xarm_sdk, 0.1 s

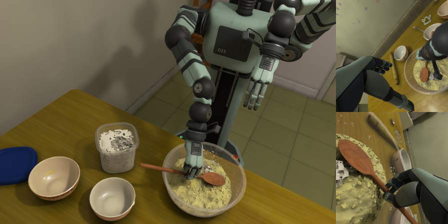R 655 28 875, 12 -20 -97, 87 49 1, 5, tips 13 32 103, 20 50 105, 4 49 104, -8 37 47. L 519 127 1141, 0 0 -100, -100 0 0, 81, tips 13 10 103, 18 -89 104, 3 -89 105, -11 -90 102. Camera 1209 112 1605, -72 -23 -66, -39 92 10
right.set_servo_cartesian([654.7, 28.0, 874.8, 179.5, 13.3, 119.4])
right.set_gripper_position(57)
right.move_thumb(12.6, 31.9, 103.3)
right.move_index(20.1, 50.4, 104.6)
right.move_middle(4.2, 49.4, 103.8)
right.move_ring(-8.4, 36.6, 47.2)
left.set_servo_cartesian([518.6, 127.5, 1141.4, 179.9, 0.0, -90.0])
left.set_gripper_position(850)
left.move_thumb(12.6, 10.3, 103.3)
left.move_index(17.8, -89.0, 104.3)
left.move_middle(3.4, -89.5, 105.3)
left.move_ring(-10.6, -90.1, 102.1)

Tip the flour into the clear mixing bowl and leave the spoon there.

right.set_servo_cartesian([654.9, 28.0, 875.0, 179.5, 13.3, 119.4])
right.set_gripper_position(0)
right.move_thumb(12.6, 41.9, 99.3)
right.move_index(19.1, 45.9, 103.1)
right.move_middle(4.2, 43.4, 101.3)
left.set_servo_cartesian([518.7, 127.5, 1141.3, 179.9, 0.1, -90.0])
